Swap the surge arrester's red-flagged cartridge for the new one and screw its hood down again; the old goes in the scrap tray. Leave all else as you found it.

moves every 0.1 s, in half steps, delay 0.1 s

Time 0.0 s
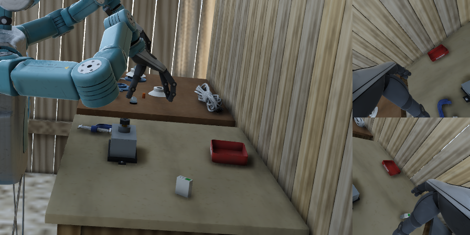C515 R489593657500600500596500529096t515488623i521606624m504606625e460572582 L467581767500600500404500472096t515512623i521394624m504394625e395567803

hold
Rm500498500
Ri498500500m500481499
Ri496500500m500456485
Ri495500500m501445462
Rm502459456
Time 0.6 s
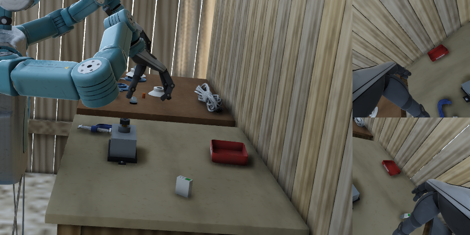C515 R489593657500600500596500529085t515488623i518605624m504572617e460572582 L467581767500600500404500472096t515512623i521394624m504394625e395567803

Ri498500500m502482469
Rm501496487
Rm500499494
Rm500500495
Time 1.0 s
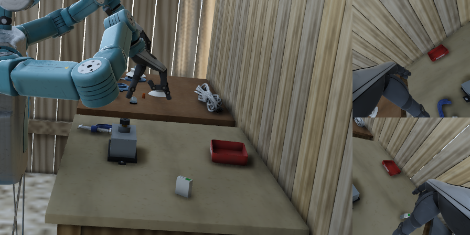C515 R489593657500600500596500529071t515488623i516605624m506544578e460572582 L467581767500600500404500472096t515512623i521394624m504394625e395567803

R500498500 L500498500
Re504506502 Le502506498
R500498500e506510504 L500498500e508510499
Re509514507 Le510514499
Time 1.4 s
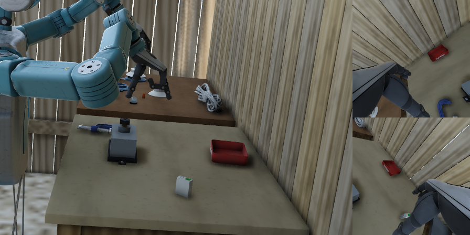C515 R489593657500600500596500529072t515488623i516605624m506544574e460572582 L467581767500600500404500472096t515512623i521394624m504394625e395568803

Re511516509 Le514516499
Re513522511 Le516520497
Re513520511 Le516518497
Re511518509 Le514518497
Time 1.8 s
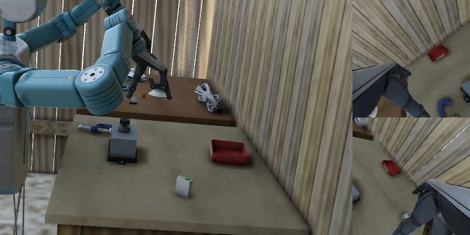C515 R490593657500600500596500529072t515488623i516605624m506543574e462576584 L467581767500600500404500472096t515512623i521394624m504394625e398571803

R500502500e509516509 L500502500e514518495
Re507512507 Le510514497
L500502500
hold
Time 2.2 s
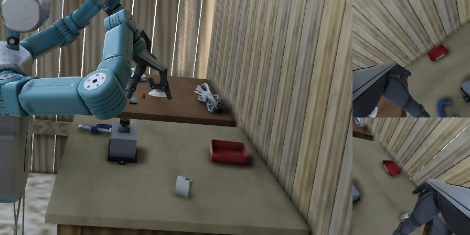C515 R490593657500600500596500529072t515488623i516605624m506543574e464579586 L467582767500600500404500472096t515512623i521394624m504394625e401575802

hold
hold
hold
hold
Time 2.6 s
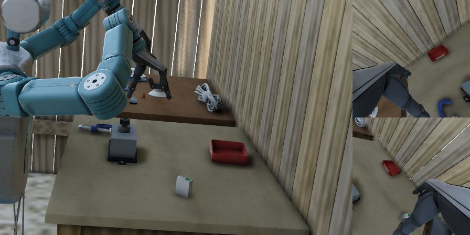C515 R489593657500600500596500529072t515488623i516605624m506543574e464580586 L467581767500600500404500472096t515512623i521394624m504394625e401575802

B500500501
B500500511
L500500500 B500500528
B500500544
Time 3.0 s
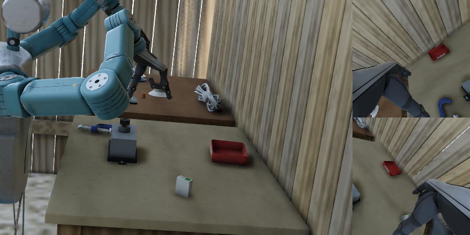C515 R490593660500600500595500531072t515488623i516605624m506543574e465580587 L465581769500600500405500469096t515512623i521394624m504394625e399575803

B500500551
B500500547
B500500532
B500500513
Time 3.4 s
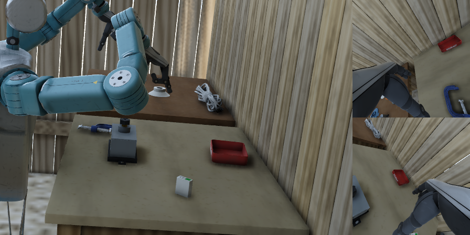C515 R490593679500600500590500544072t515488623i516605624m506543574e476580602 L450581783500600500410500456096t515512623i521394624m504394625e381575807

hold
hold
hold
hold
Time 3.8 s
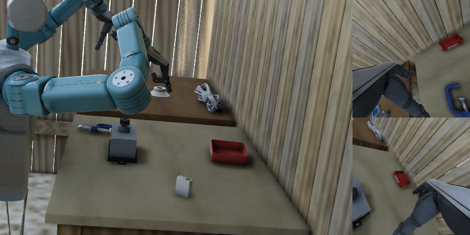C515 R491593680500600500589500545072t515488623i516605624m506543574e478580605 L449581784500600500411500455096t515512623i521394624m504394625e378575807

R492512514500516500500t500503501i500497501e501482513
R482524528500534500500t500509501i500492501e500464533
R472536544500550500500t500511501i500489501e500444556
R469544554500560500500t500512500i500488500e496432578
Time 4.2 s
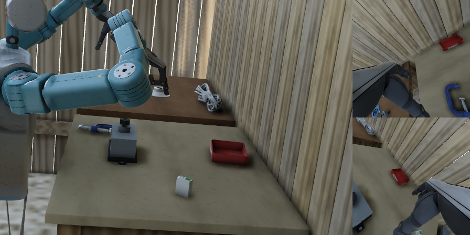C515 R488597684500600500596500530062t515494624i516599625m506543574e478576608 L449581783500600500411500455096t515512623i521394624m504394625e378575807

R468546558500564500500t500511500i500494500e489428596
R466546557500566500500t500505500i500494500e480430606
R464548557500568500500t500505500i500494500e472438615
R466548559501568498500t500516500i500483500m500500498e461444618
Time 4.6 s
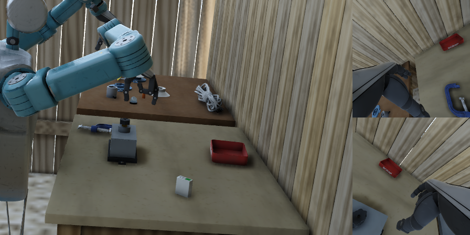C515 R481607696500600499599500483046t515505624i516589625m506543574e476562627 L449581784500600500411500455096t515512623i521394624m504394625e378575807

R466548559502566499500t500505500i500495500m500500501e452456620
R466546557502566501500t500498500i500503500m500500501e452474611
R470542552502560501500e461498599
R474538545500552500500e472516584
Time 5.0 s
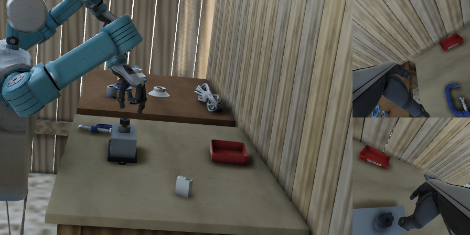C515 R474617708500600500579500438038t515510625i516584625m506543574e467552652 L449581784500600500411500455096t515512623i521394624m504394625e378575807

R481528534500540500500e480518561
R486518523502526501500
R493510511502512501500
R497504503500504500500
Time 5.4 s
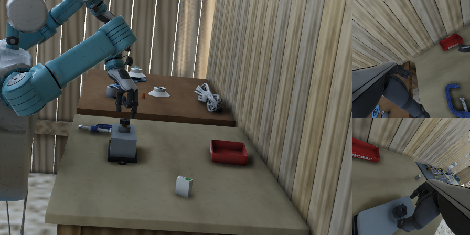C515 R470622715500600500560500420042t515508624i516586625m506544574e462555666 L449581784500600500411500455096t515512623i521394624m504394625e378575807

R502500501
hold
hold
hold
R500518500t500505500i500494500
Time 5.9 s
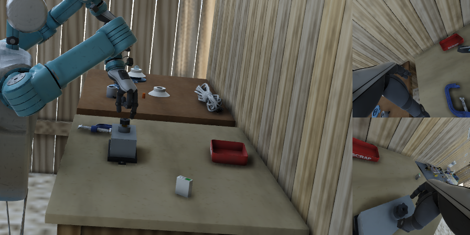C515 R470622715500600500559500420042t515508624i516586625m506544574e462556667 L449581784500600500411500455096t515512623i521394624m504394625e378575807

R500534500t500511500i500488500
R502536501t500511500i500488500
R502528501t500510500i500488500e514524504
R500516500t500509500i500488500
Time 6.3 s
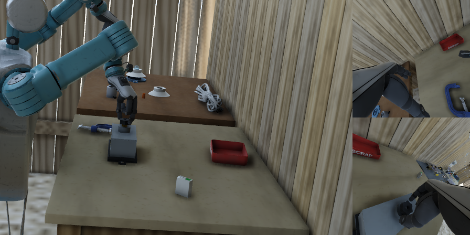C515 R470628715500600500560500420026t515517625i516574625m506544574e463558668 L449582784500600500411500455096t515512623i521394624m504394625e378575807

Rt500509500i500488500
Ri500496500
Rt501512497i501487496m500500498
Rt502526491i504473489m500500497
R500502500500492500500t503528490i505470488m500500497
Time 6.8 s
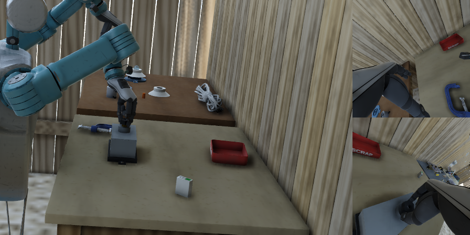C515 R470630715500600500560500420018t515523625i515568626m506544574e464561668 L449581784500600500411500455096t515512623i521394624m504394625e378575807

R500500500500456500500t503520494i504479493m500500497
R501500502500416500500t502515496i503484495m500500497
R501500502502396501500t502519495i504480493m500500497
R501500502502390501500t501523493i503476491m500500497
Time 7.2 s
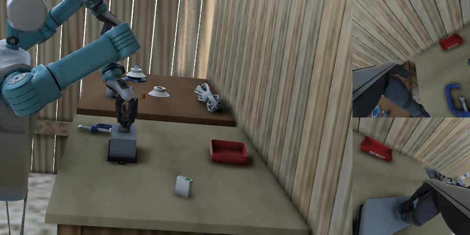C515 R470630715500600500581500442017t516524624i516567625m506544570e466559664 L449581784500600500411500455096t515512623i521394624m504394625e378575807

R501500502500390500500t502526491i504472489m500500497
R499498502500392500500t502530489i505470487m500500497
R500498500500392500500t502533487i506467485m500500497
R500498500500398500500t503535487i507465484m500500497
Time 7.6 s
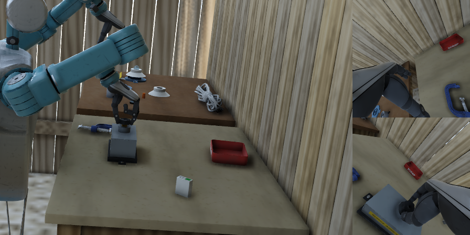C515 R470630715500600500598500518016t516524624i515567625m506544566e473558646 L449582784500600500411500455096t515512623i521394624m504394625e378575807

R500498500500436500500m500501498
R500500500500476500500
hold
hold
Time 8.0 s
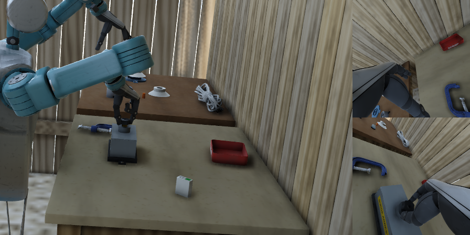C515 R470630715500600500578500563016t517524624i515567625m506545563e477563633 L449581784500600500411500455096t515512623i521394624m504394625e378575807

Rt500527491i505473489
R500500500500498500500t500509498i502490498
Rt500499500i500501500
Rt500499500
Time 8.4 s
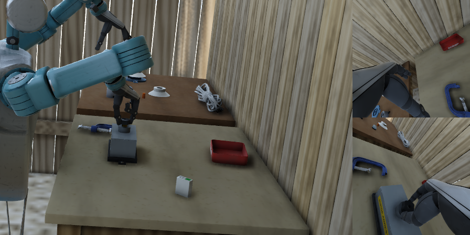C515 R471630715500600500577500563017t517523624i515568625m506545563e477563633 L449581784500600500411500455096t515512623i521394624m504394625e378575807

R498498499500502500500t500499500i500501500
R495498495t500498500i500501500
R494498469t500495500i500505500m500500502
R493498448t499495500i500506500m500499505
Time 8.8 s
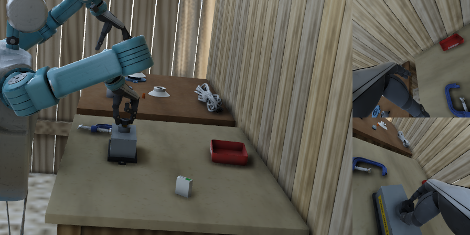C515 R470630714500600500578500563022t517521624i515572626m506545563e477562633 L449582784500600500411500455096t515512623i521394624m504394625e378575807

R488500476t499497500i501503499m500498507
R479502524t499500500m500499507
R465500547499500502500i501498499m500500506e492488560
R459500545i502494500e489486559
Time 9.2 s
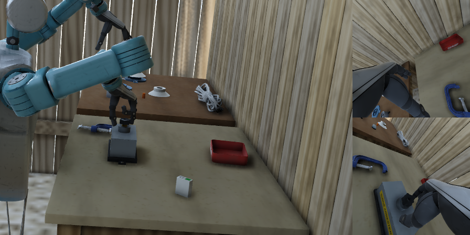C515 R468629712501600500578499562030t516518624i513583625m506543571e477562630 L449582783500600500411500455096t515512623i521394624m504394625e378575807

R498498547i502490500e494498546
R547498550i501492500e503512528
R554502514i500498500
R536502472
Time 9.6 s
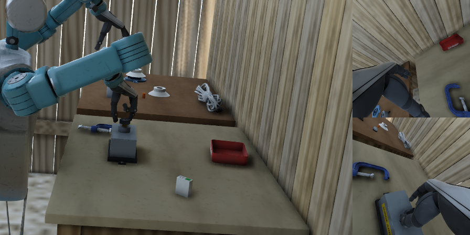C515 R470629722500600500578500562025t516518624i516574625m506543574e476562640 L449581784500600500411500455096t515512623i521394624m504394625e378575807

R535498455t498501500
R541500455t493503500
R505500450t492508499i500501500
R455500451t495508499
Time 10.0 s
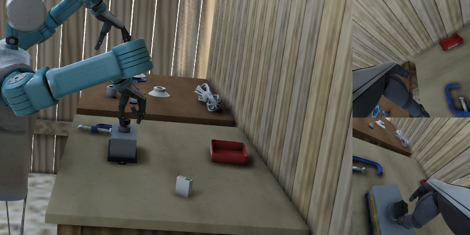C515 R476629713500600500578500562028t516515625i515574625m506543574e477564630 L449581783500600500411500455096t515512623i521394624m504394625e378575807

R445498488t500502500e492482508
R463500530
R463500546t502499500
R457500545t501499500i502493500
